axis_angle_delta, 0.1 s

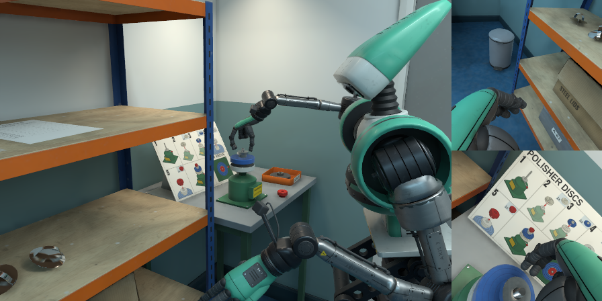R 508 -435 221, 0 0 -100, 96 -28 0, 57, tips 14 11 125, 24 82 126, 6 83 126, -10 40 64, -21 40 56. L 416 303 76, 53 -47 -71, -53 -83 16, 96, tips 15 12 123, 21 -106 124, 4 -106 125, -13 -107 122, -28 -104 102. Base. Camera 247 1007 569, 22 -95 -24, -97 -22 0

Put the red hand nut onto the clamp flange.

right position: -1.3 -0.5 3.3; rotation: -0.30 -0.39 0.87 4.6; gripper: 5.7; thumb: 0.0 0.0 0.0; index: 0.0 0.0 0.0; middle: 0.0 0.0 0.0; ring: 0.0 0.0 0.2; little: 0.0 -0.1 0.3
left position: 0.0 0.0 0.0
base: 0.0 0.0 0.0
